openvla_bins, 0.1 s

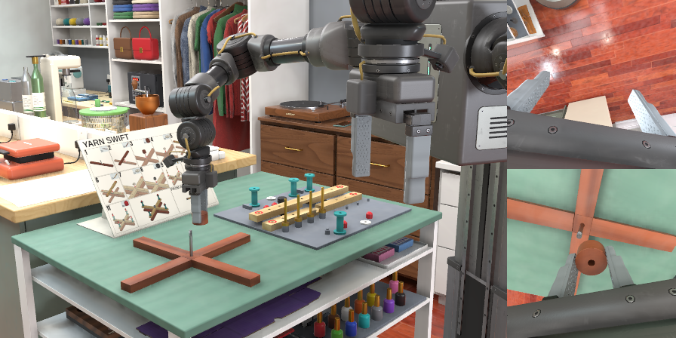R -134 116 1521, 2 97 24, 25 -24 94, 38. L 151 11 696, 1 97 24, 30 22 -93, 110. Base. Camera 600, -1 -97 -24

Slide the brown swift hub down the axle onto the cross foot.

128 130 126 128 128 128 65 128 128 128 128 128 128 255 128 128 128
